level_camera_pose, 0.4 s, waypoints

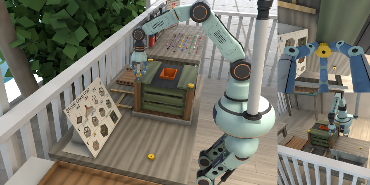R 18 658 1473, 0 100 0, 83 0 -56, 26, tips 0 -20 147, 18 11 146, -19 11 146. Base. Camera 951, 1 47 88, 100 -3 0
R504664618500600500583500444026t500500500i500500500m500500500 B500500500

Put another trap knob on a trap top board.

R504665618500600500583500444011t500514493i484489491m516490492
